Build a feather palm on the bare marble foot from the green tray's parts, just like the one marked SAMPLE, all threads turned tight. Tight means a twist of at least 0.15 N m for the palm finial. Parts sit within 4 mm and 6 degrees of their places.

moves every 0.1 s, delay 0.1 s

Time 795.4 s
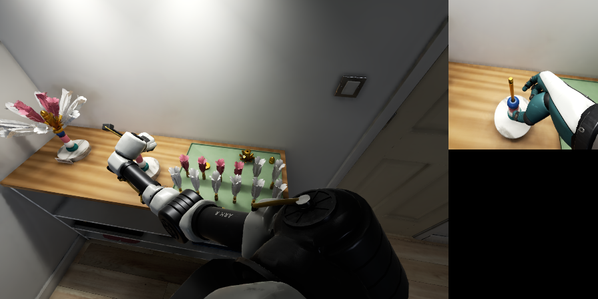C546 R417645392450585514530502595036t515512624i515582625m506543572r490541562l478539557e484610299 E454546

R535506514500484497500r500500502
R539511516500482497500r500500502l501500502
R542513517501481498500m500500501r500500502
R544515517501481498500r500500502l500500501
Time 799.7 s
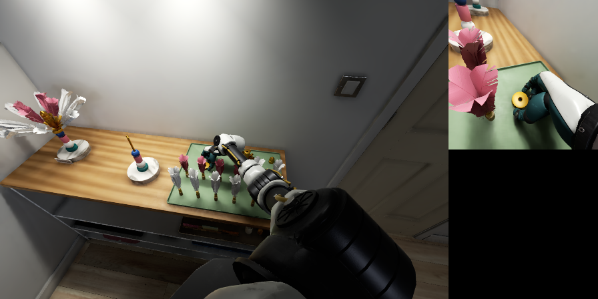C546 R482683400467591475440500580025t515519624i515574625m506543574r490540566l478540559e536614320 E454546

hold
Rt500501500i500499500
Rt500505499i500495499m500500498r500500499l501500499
R500498498t500507499i501493499m500500497r500500497l501500497
Rt500507499i501492499m500500497
R499496498t500507499m500500497r500500497
R498492499m500500497r500500497l500500498
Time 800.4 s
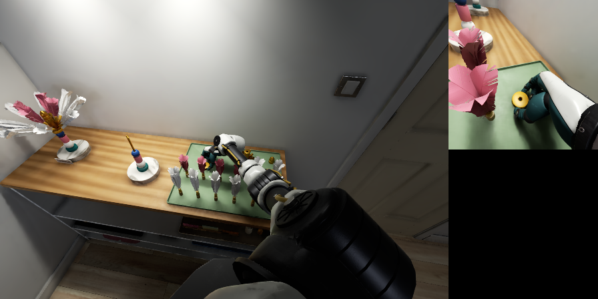C546 R482682400467591475440500580023t515520624i515573625m506543571r490540563l479540557e536615320 E454546

R494485500500502499500m500500497l500500498
R488477501500505499500t501507499m500500497r500500497l500500498
R478470502500509500500m500500497r500500497l500501498
R468465504499512500500
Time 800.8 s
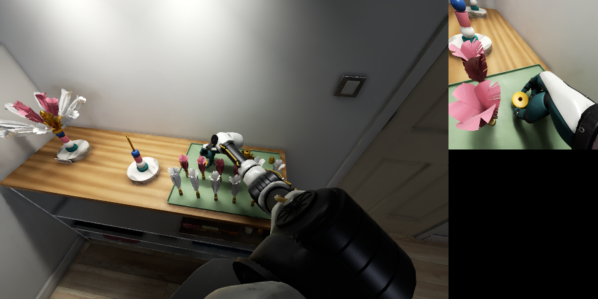C546 R477674401466592478446501584023t515520624i515573625m506544567r490540560l479540554e536616318 E454546

R461461506499514500500m500500497r500501498l500501498
R456460505500515500500
R456462502500516499500
R456462498500516499500m500501499r499502499
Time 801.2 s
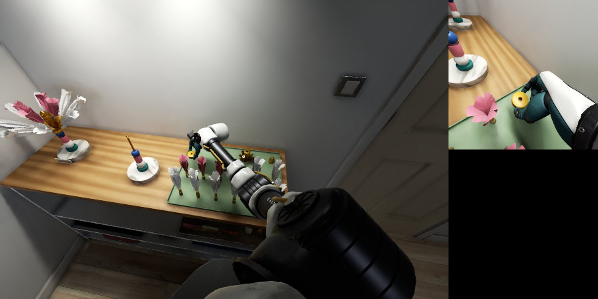C546 R462661403463591483462501592023t515520624i515573625m506544565r490541558l478541553e523617316 E454546

R456461495500516500500
R456461492500515500500
R456461490501515500500
R457462488501516500500
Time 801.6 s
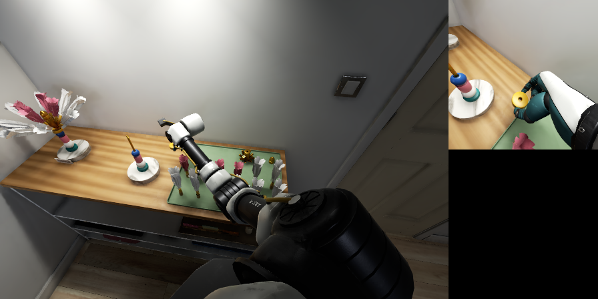C546 R444645402460591492484502599023t515520624i515573625m506545564r490542557l478541552e505615312 E454546

R457462487501516500500
R457461486501516500500
R460464486500515499500
R463466486500514499500
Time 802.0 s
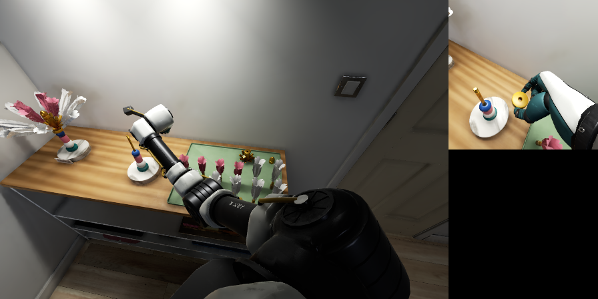C546 R426630397459591502507501600023t515520624i515573625m506545564r490542557l478541552e487607307 E454546

R470471488501511500500
R479479491501508500500
R489488494501505500500
R496494497
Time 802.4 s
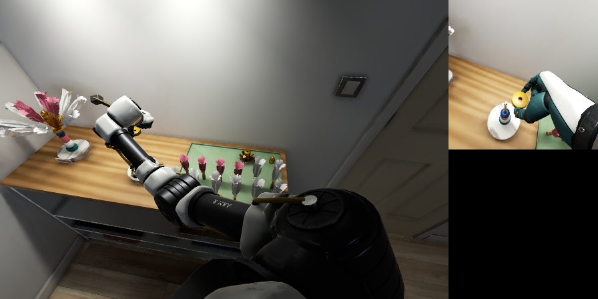C546 R415620394461592508521500598023t515520624i515573625m506545564r490542557l478541552e478599305 E454546

hold
hold
hold
hold
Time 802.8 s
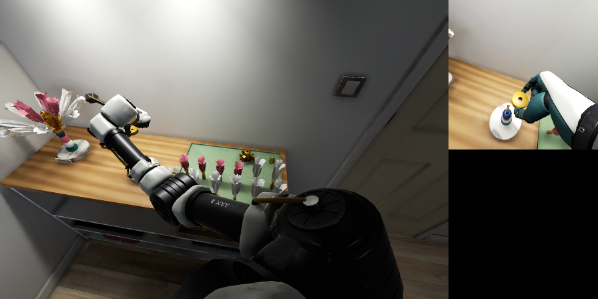C546 R414620394461591509522500598023t515520624i515573625m506545564r490542557l478541552e477599305 E454546

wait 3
R498498498
R495498497
R490498495
R487499494
R488500494
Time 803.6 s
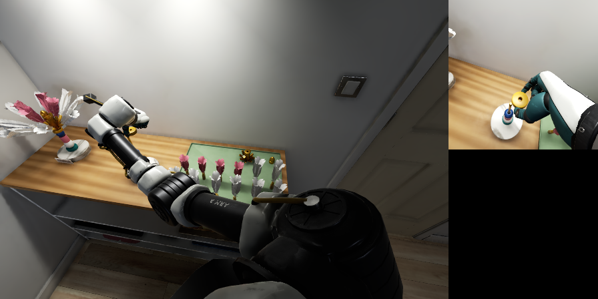C546 R411620393461591509522500598023t515520624i515573625m506545564r490542557l478541552e475597304 E454546

R490501495
R494503497
R497503498
R500504498
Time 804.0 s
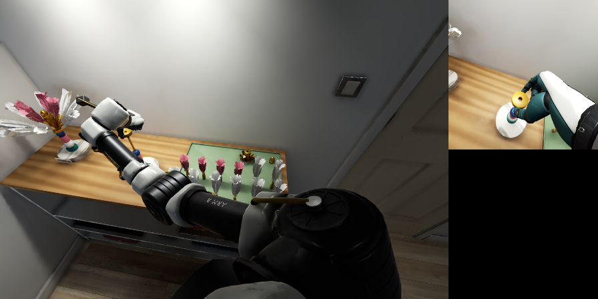C546 R408622392461592509522500598023t515520624i515573625m506545564r490542557l478541552e474596304 E454546

R500506498
R500511498
R500517498
R500524499
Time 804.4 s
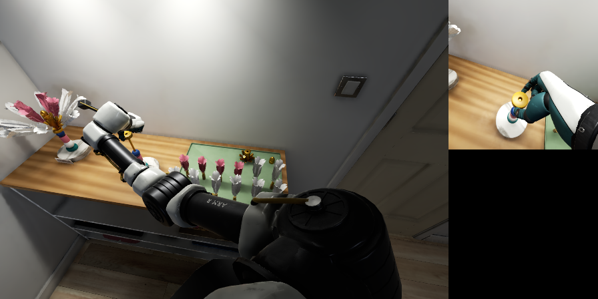C546 R408626392461591509522500598023t515520624i515573625m506545564r490542557l478541552e475597304 E454546

R500530498
R500531498
R500528498
R501522498
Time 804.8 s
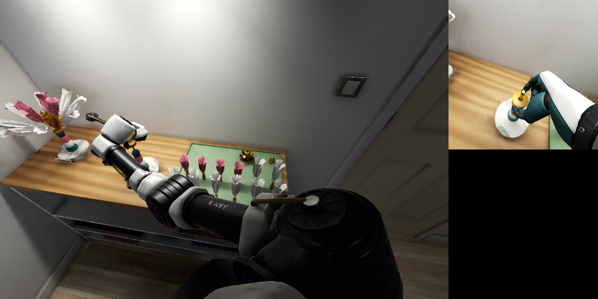C546 R408640392461592509522500598023t515521624i515573625m506545564r490542557l478541552e476599303 E454546

R501516498
R500508499
R500503499
hold
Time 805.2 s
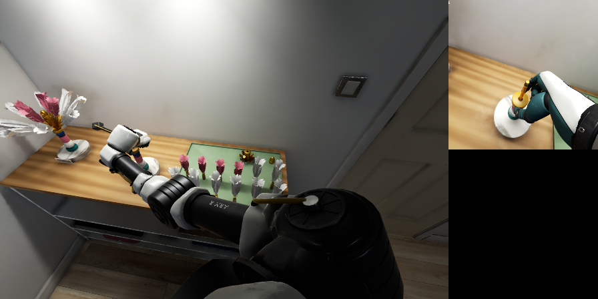C546 R408645392461591509522500598023t515521624i515573625m506545564r490542557l478541552e476599304 E454546

Rt502507499i500493499
hold
hold
R500499498
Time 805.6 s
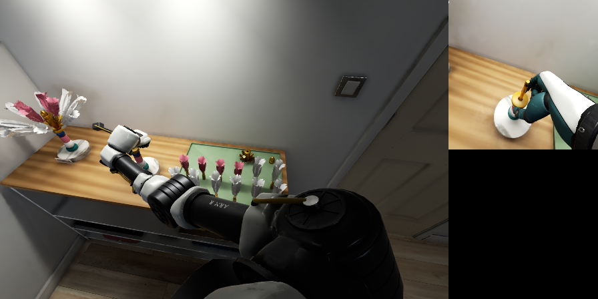C546 R408645392461591509522500598023t517520624i515573625m506545564r490542557l478541552e476599304 E454546

hold
Rt500504499i501495499
R500498498t500501500i500499500
R501497498t500498500i500502500
R503493498t500496500i500504500
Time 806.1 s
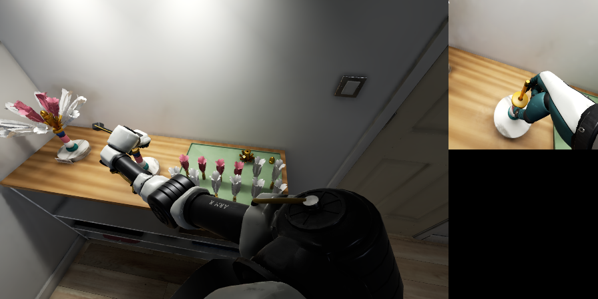C546 R408645392461591509522500598025t517520624i515574625m506545564r490542557l478541552e477599304 E454546

R505489498t500494500i500506500m500500501r500500501l500500501
R510483498500500501500t499495500m500499505r500498503l501498503
R517482499499499501500t499497500m500500506r501497504
R528486503499497501500m500500506r501497504l501498503
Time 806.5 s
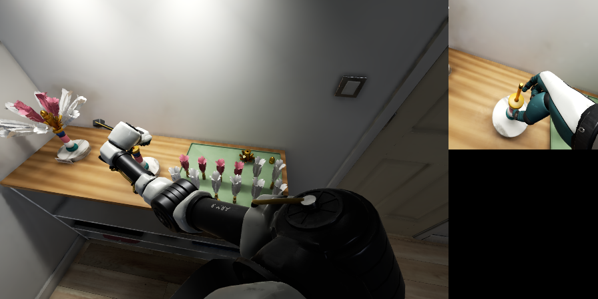C546 R412640391460591508522501598032t516514624i515579625m506544568r490540560l479539555e479603302 E454546

R538493507500495501500t499500500m500500506r500498503l501499503
R547503511500494502500r500500502l500500502
R552509513500493503500r500500502l500500502
R555511514499493503500
